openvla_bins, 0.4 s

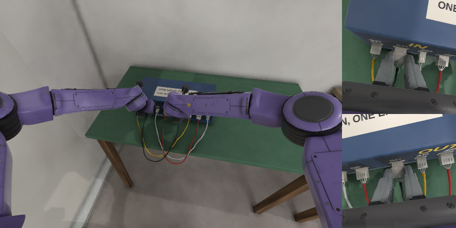R 41 7 736, 10 19 98, 98 15 -13, 24. L -110 -15 754, 9 19 98, 99 13 -12, 24. Base. Camera 612, 0 -67 -74

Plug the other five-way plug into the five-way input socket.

130 120 137 128 128 128 1 128 128 128 128 128 128 1 128 128 128
